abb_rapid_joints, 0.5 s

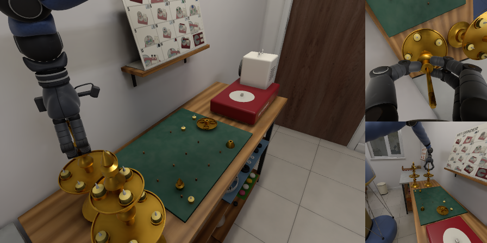R joints 114 11 -120 79 -67 31 7, 877 16 1030, -4 7 -100, -87 49 7, 15, tips 0 -20 159, 15 17 160, -15 19 160. Torso joints 685. Base. Camera 421 186 1373, 47 -67 -57, -84 -55 -5
MoveAbsJ [113.6,11.3,-120.0,79.1,-66.6,30.6,7.4], vmax, fine, tool0;
g_MoveTo 15.5;
Set_thumb [0.0,-20.2,158.7];
Set_index [15.2,16.9,160.1];
Set_middle [-15.2,18.7,160.5];
Set_torso [685.1];
Set_base [0.0,0.0,0.0];

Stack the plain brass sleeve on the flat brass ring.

MoveAbsJ [113.6,11.4,-120.0,79.1,-66.6,30.7,7.4], vmax, fine, tool0;
g_MoveTo 23.6;
Set_thumb [0.0,-25.2,158.7];
Set_index [15.2,21.9,160.2];
Set_middle [-15.2,23.4,160.7];
